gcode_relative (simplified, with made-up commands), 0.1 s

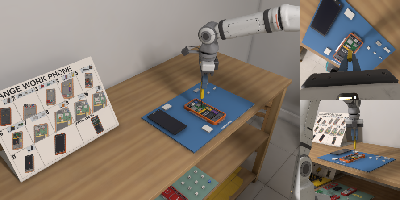R 589 -46 142, 0 0 -100, 43 -90 0, 13. Camera 306 948 775, 39 -72 -58, -88 -47 0

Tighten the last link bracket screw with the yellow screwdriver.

G91 G1 X-0.2 Y-0.4 Z0.0 A0.1 B-0.2 C12.4 S6.5
